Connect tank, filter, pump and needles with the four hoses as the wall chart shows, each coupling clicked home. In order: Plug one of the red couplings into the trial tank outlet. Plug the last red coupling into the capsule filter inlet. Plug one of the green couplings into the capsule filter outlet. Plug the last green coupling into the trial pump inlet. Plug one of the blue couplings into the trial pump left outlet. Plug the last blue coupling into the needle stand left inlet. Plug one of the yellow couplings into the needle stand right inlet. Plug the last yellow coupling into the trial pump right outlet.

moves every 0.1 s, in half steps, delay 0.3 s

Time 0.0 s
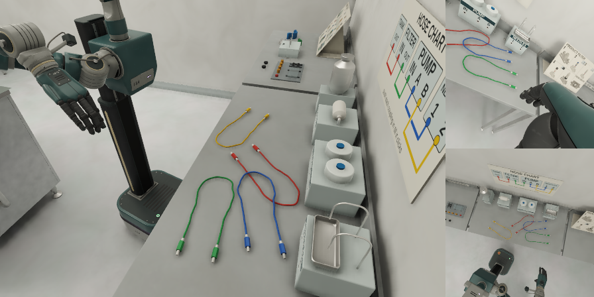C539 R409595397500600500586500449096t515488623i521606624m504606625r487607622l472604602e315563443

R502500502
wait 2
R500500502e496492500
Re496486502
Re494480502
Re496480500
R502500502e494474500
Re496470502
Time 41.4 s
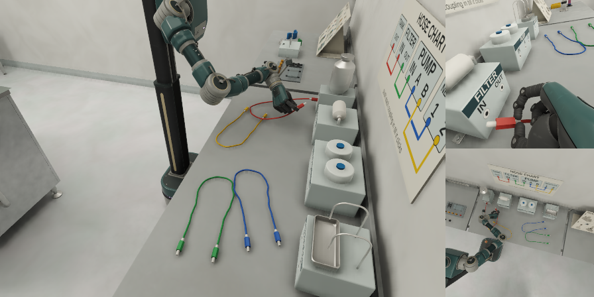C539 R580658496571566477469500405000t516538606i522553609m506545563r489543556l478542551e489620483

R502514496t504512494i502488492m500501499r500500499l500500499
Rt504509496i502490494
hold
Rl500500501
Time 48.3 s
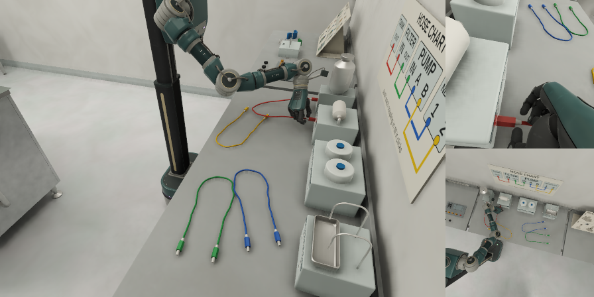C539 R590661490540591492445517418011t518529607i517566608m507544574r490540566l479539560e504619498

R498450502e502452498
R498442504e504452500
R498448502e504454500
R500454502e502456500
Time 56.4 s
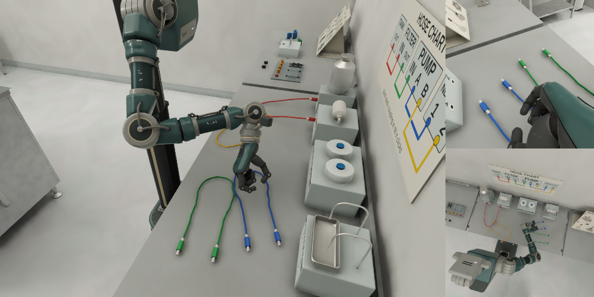C539 R524649380549575456417525450011t518529607i517566608m507544574r490540566l479539560e441610404

R440518442500550502500e517528541
R446520446502550504500e531524536
R455522453507546514500e552518531
R463522460513538521500e570512525
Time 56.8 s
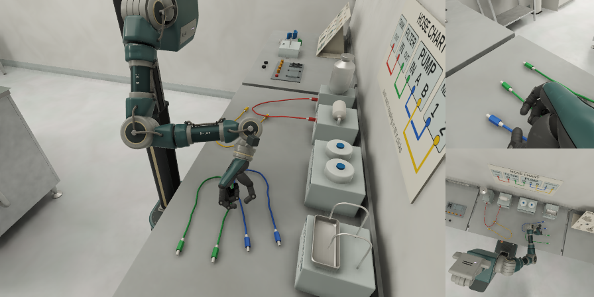C539 R508653364528575440404524485011t518529607i517566608m507544574r490540566l479539560e441616413

R472520470518530525500e584508530
R481522479520524523500e586504530
R487522489515516519500e569498519
R493520492511508513500e544494505
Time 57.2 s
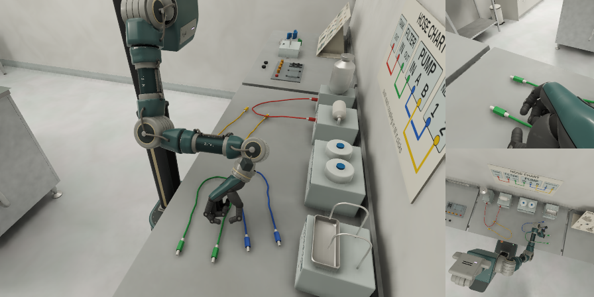C539 R500657355505580441402514511011t518529607i517566608m507544574r490540566l479539560e453619419

R496512496e522494499
hold
hold
hold
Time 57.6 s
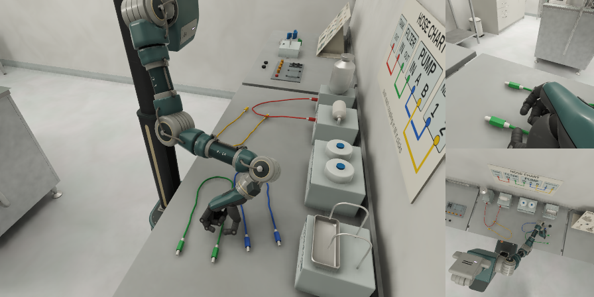C539 R497662352489586450402500522011t518529607i517566608m507544574r490540566l479539560e463619422

hold
R496508496e508500503
R491520491500498500500e513502511
R489528485e517502511
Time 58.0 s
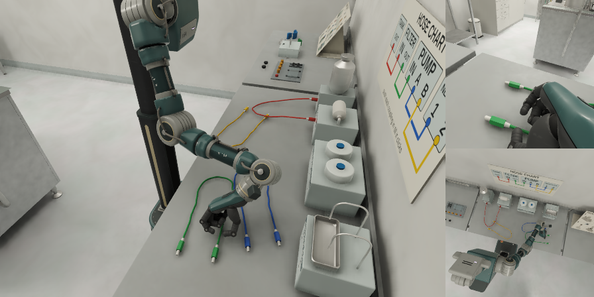C539 R497663352489586450402500522011t518529607i517566608m507544574r490540566l479539560e463619422

R491530481498496500500e519498509
R493528484e518496505
R495524490e516496503
R498516496e514498501
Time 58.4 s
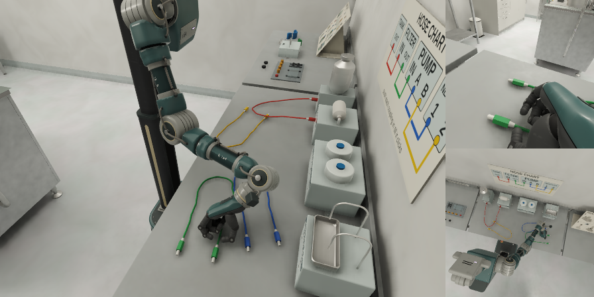C539 R495669348490586449402500520011t518529607i517566608m507544574r490540566l479539560e466619424

R498510500e512498503
R498508502
Ri500500501
Rt499504500i500496501
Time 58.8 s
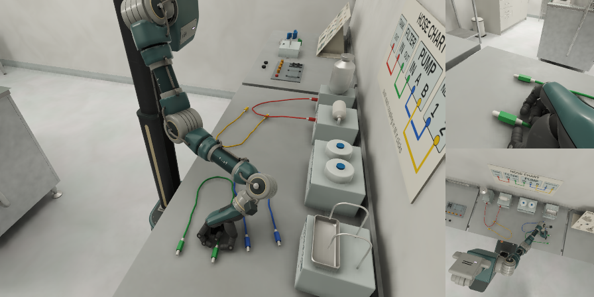C539 R495671347490585449402500520011t518529606i518566607m507544574r490540566l479539560e469619425

hold
Ri500496501
Rt499503501i500496501
Ri500496501
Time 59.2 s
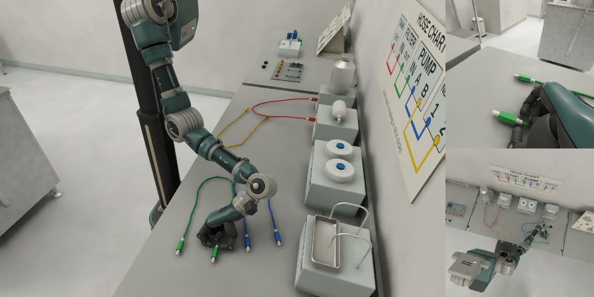C539 R495671347490585449402500520007t518532606i518563607m507544574r490540566l479539560e469619425

Ri500496501
Rt499502500i500496500
Rt499503500i500496500
Ri500496500
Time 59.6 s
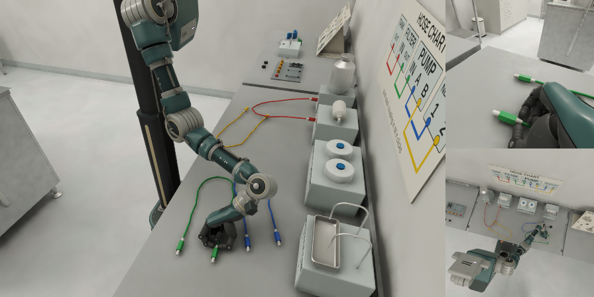C539 R495671347490585449402500520002t518534606i518558607m507544574r490540566l479539560e469619425

Rt499501499i500498499
R496506504502500500500t500506497i501494497m500500497r500500497l500500498
Rt501511494i502490494
Rt500512494i502490495m500500497r500500497l501500497
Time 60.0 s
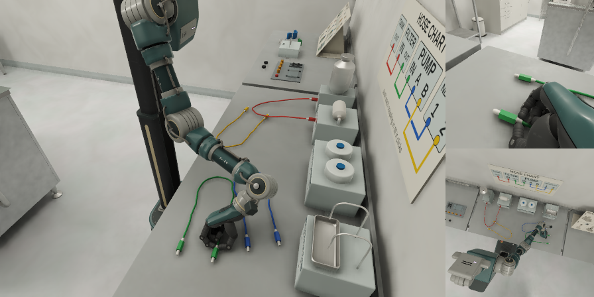C539 R495671347490585449402500520000t518535606i519556607m507544574r490540566l479539560e469619425

Ri502491495m500500497r500500497l501501497
Rm500500497
Ri501491495m500500497r500500497l500500498
Rt500511495i501490495m500500497r500500497l500500498
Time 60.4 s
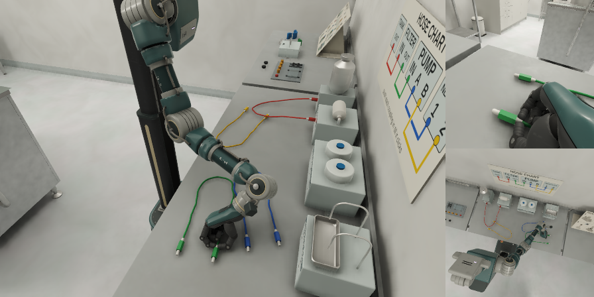C539 R495672347490586450402500520000t519537605i520554606m507544570r490540562l479540556e469619425

R498500502t501515492i501486492m500500497l500500498
R498494502t501516491m500500497r500501497l500501498e506500504
R496486504t502517491i502485491m500500497l500501498e504502506
R498474504t502515492i503486492r500501498l500501498
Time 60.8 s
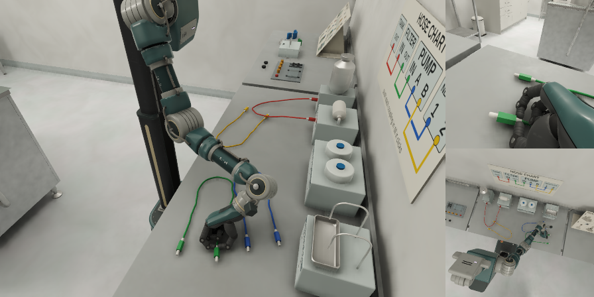C539 R495671347490586449402500520000t518537605i521554606m507544567r490540559l479540554e469619425

R500468506496498498500t501511495i502490495m500501498r500501498l500501498
R509470511494494496500t501508496i501493496m500501498
R520474523490486495500r500501499l500501499
R533476536485480493500r499502499
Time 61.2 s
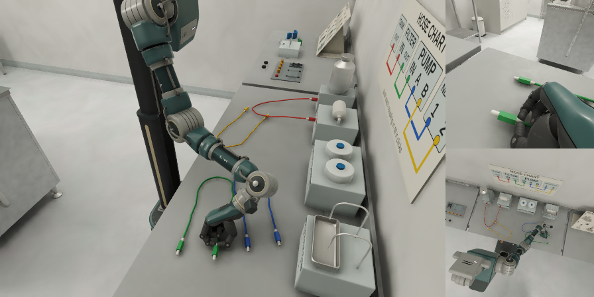C539 R495667347491586449402501519000t517537606i519554607m507544564r490541557l478541551e469620427

R546480553483474491500
R559482568486468495500
R566484580490464499500
R566486584492464499500
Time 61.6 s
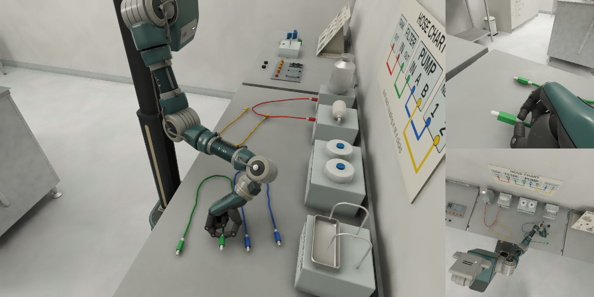C539 R504662355504580440400508503000t517537606i519554607m507545562r490543555l478542550e465624434

R564490588492466499500e483512541
R560492590492468499500
R558494592492468499500
R556494592494470496500
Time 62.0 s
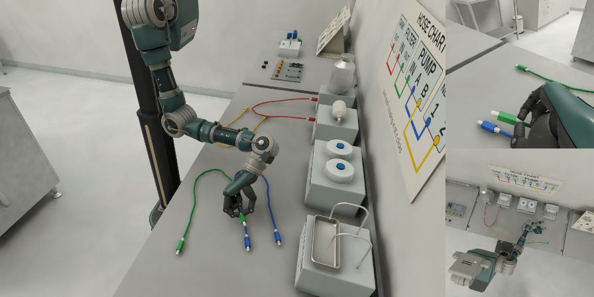C539 R517660370518577439402508480000t517537606i519554607m507545562r489543555l478542550e461627445

R557496594494470496500e490506537
R555498597494470496500e492504533
R551500597496470496500e492502527
R551498597496470496500e493500520
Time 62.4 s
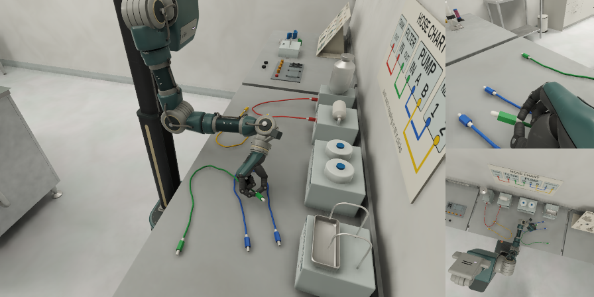C539 R529659389533574441409508459000t517537606i519554607m507545562r489543555l478542550e459628453

R549498599496472496500e496500504
R547502599496472496500e500500498
R545502599496472496500e504500502
R545502599496472496500t502511495i502490495r500500501e510500503
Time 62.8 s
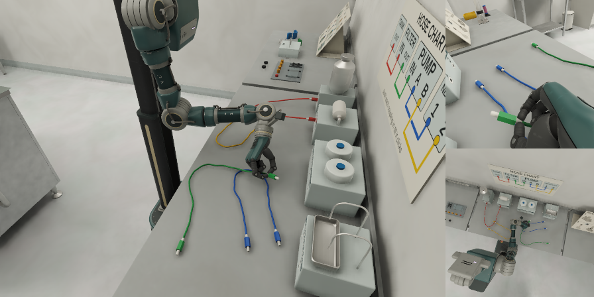C539 R542658412548570447421508439000t517537606i519554607m507545562r489543555l478542550e458629458

R545502601496472496500t502509496i502492496e514498505
R545504601496472496500t501509496e522496501
R543506601498472496500e528494496
R541506601498474498500t501510495i500491495e536492492
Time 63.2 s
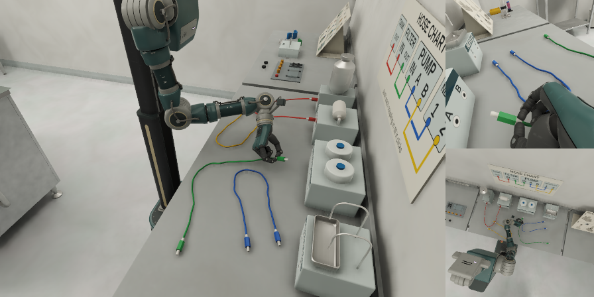C539 R550659430557568454433507426000t517537606i519554608m507545562r490543556l478542550e459628458

R543506601496472500500t502512493i500489493e546488495
R543508603494472500500t502513492i501487492e556484494
R543510597494472500500t503515491i503486491e562480494
R540512587496474502500t503517490i503485490e562478498
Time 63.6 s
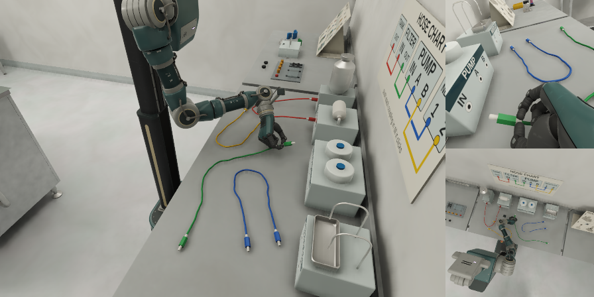C539 R560660451566566464448506415000t517537606i520554608m507545562r490543556l478542550e467627458

R537512574496478502500t504519488i504483488e560476504
R536514560496482502500e557474506
R533514542498486502500e551474507
R528512524e539478507
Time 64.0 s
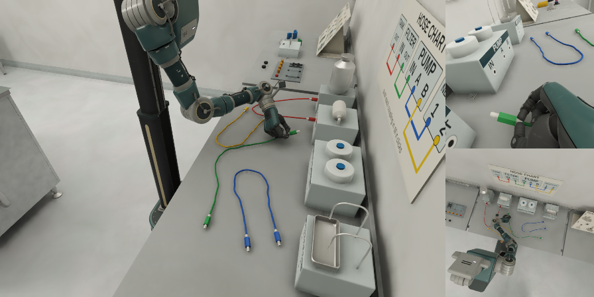C539 R568663469571565473464501407000t517538606i519554608m507545562r490543556l478542550e479622457

R517508509e524486506
Rt503514492i503487492r500500499
R500500500t502510495i502491495m500501500
Rt502509496i502492496
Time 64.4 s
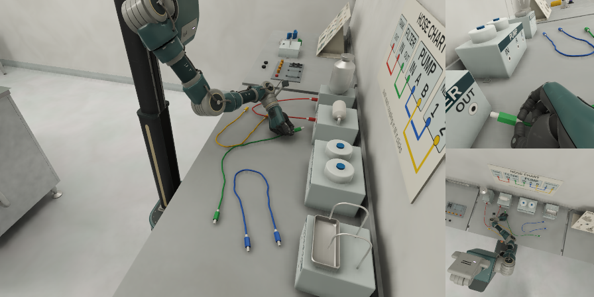C539 R574666475572566477469500405000t517538606i519553608m507545562r490543556l478542550e487618459

hold
Rt502509495
hold
R500500502
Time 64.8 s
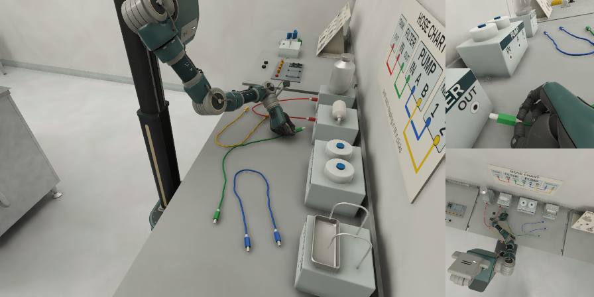C539 R575666474572566477469500405000t517537607i521554608m507546562r490543555l478542550e487618459

hold
hold
hold
R504500494500504500500
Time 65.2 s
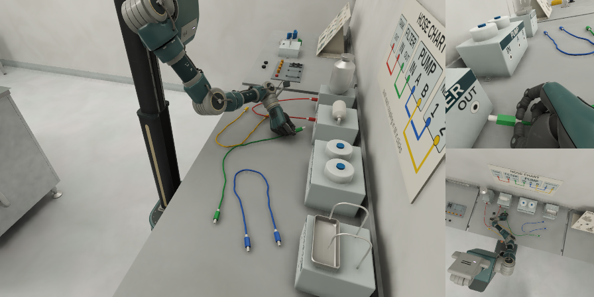C539 R575666475572566477470500405000t517537607i522554608m507546562r490543555l478542550e488618459

R511500487502506500500e518490497
R519502481504508500500e526484492
R521502481504508500500
R521500485
R518498493
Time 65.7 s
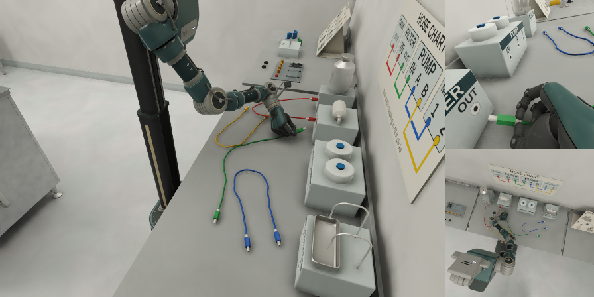C539 R576666473571566476467501406000t517537607i522554608m507546562r490543555l478542550e490616459

R516498495
R514498497
R512498497
R508498499502502502500
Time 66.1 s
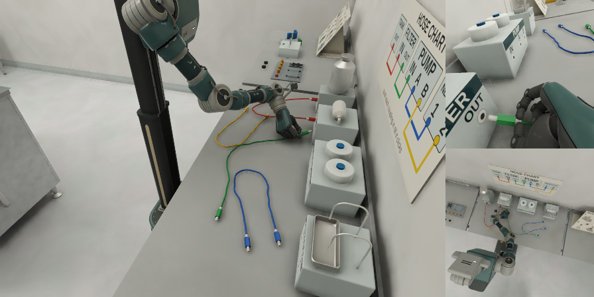C539 R581666469570567475464503407000t517537607i522554608m507546562r490543555l478542550e493614459

R502492504505508512500e518484507
R499482510510512525500e535474508
R499474514514516535500t502511494i499490494e549458511
R501470514517518539500t502513493i499488493e557446516
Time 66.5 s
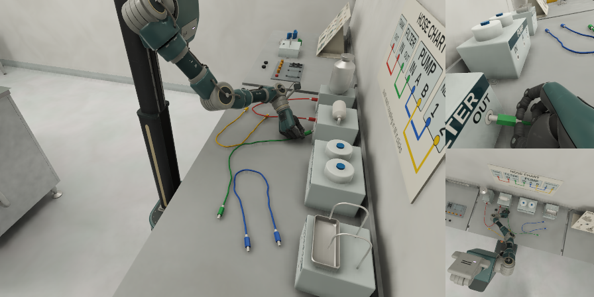C539 R583666469568569474462503408000t517537606i522554608m507546562r490543555l478542550e496612461

R505470512517518537500t503515491i501486491e560442522
R505474510514516533500t504516490i503485489e552444525
R502484506509510521500t504518489i503483488
R500492502t505519488
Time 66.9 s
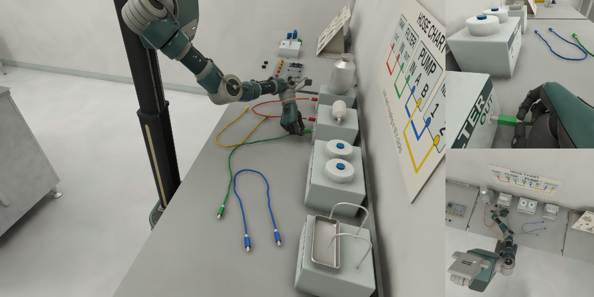C539 R582662471545586476450501413000t516538606i519554608m507546562r490543555l478542550e506603463

hold
hold
R504496496506502498500
R510496493510502495500i504482487e504496478
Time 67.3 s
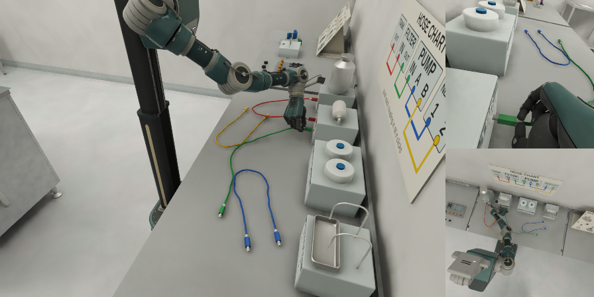C539 R582660472536591478447500415000t516538606i519554608m507546562r490543555l478542550e509599465

R513498489514500495500e506496470
R515498487514500495500e506494470
R517496487514500493500e504494474
R519496489512500493500e506492478
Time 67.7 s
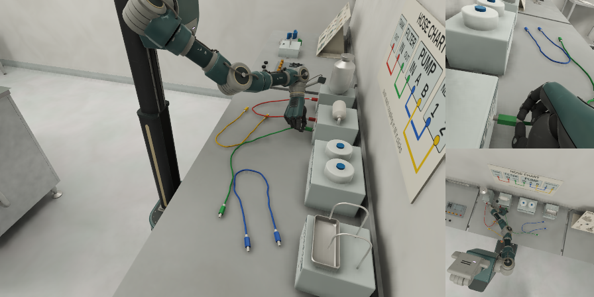C539 R583660472537591481446505416000t515538606i519554608m507546562r490543555l478542550e510599462

R519496491510500495500e509490481
R518496493508500497500e507488483
hold
R518494493
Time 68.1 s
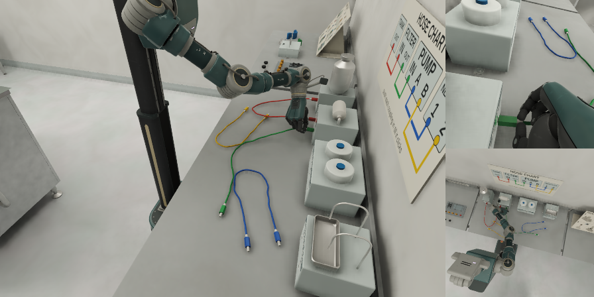C539 R584660471539591490446514417000t514538606i519554608m507546562r490543555l478542550e510599457

R518494493500500498500
hold
hold
R512496495
R506496498e501496492
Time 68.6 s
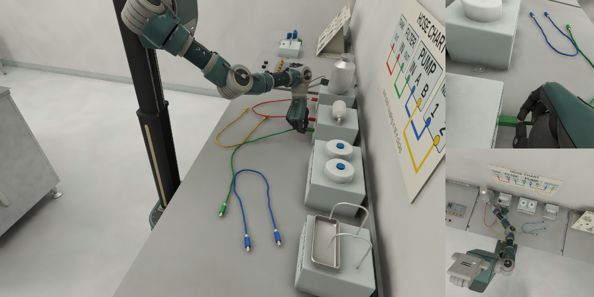C539 R584660471540591493446517417000t514538606i519554608m507546562r490543555l478542550e510598456

R502498498e505494488
R498498500e505492488
R496498500e503494490
R496498502e504494494
Re504494498
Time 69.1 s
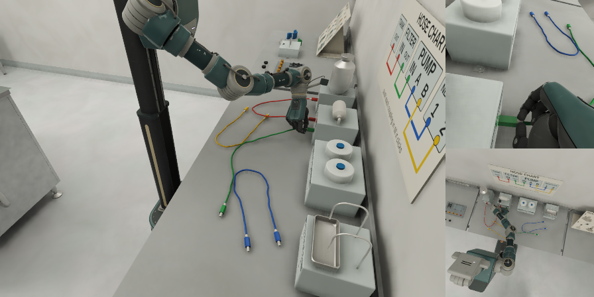C539 R584661471540591492447517417000t514538606i519554608m507546562r490543555l478542550e511598454

hold
Rt505515491i503486491
Rt504510494i502490494
Rt504509495i502491495
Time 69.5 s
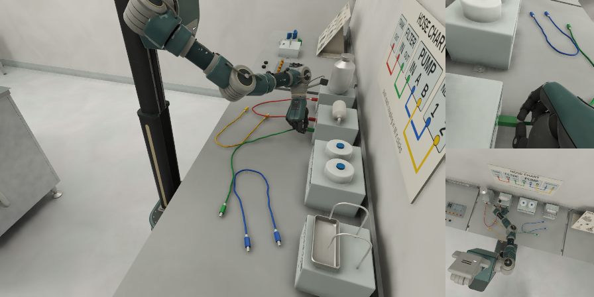C539 R584661471540591492447517417000t515538606i519553608m507546562r490543555l478542550e511597453

hold
R496498502
R494498502
Rt504510494i501490494
Rt504512493i501489493
Rt504514492i501487492
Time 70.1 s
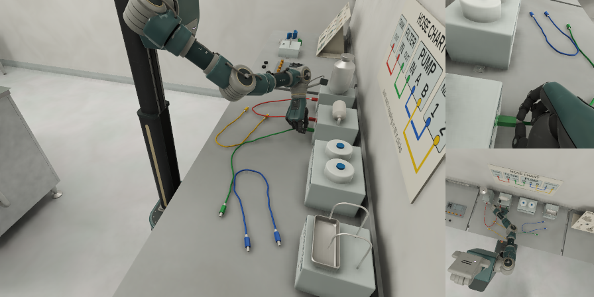C539 R584660471540591492447517417000t515537607i520553608m507546562r490543555l478542550e511597453

Rt504516490i501486490
Rt504514491i501487491m500499501r500500501l500499501
Rt503505496i500496496m500499505r500500503
Rt503495499i499508499m500497508r500499506l501497505e504494498
Rt502491501i498512500m500499507r500498506l501498508
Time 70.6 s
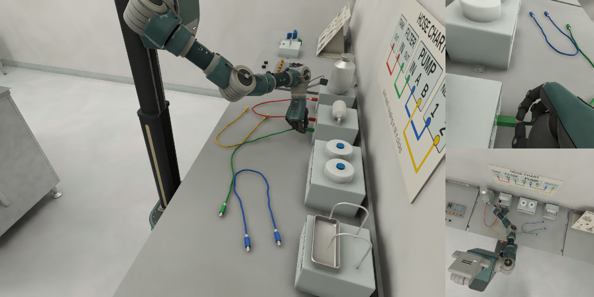C539 R584660471540591493447517417000t515538607i520553608m507546562r490543555l478542550e511597452

R496498502t502490502i498513501m499500506
Rt500494501i498507501m499501505r500500502
Rt500498499r500500502
Rt500501499i500499500m500500502r500500502l501500501
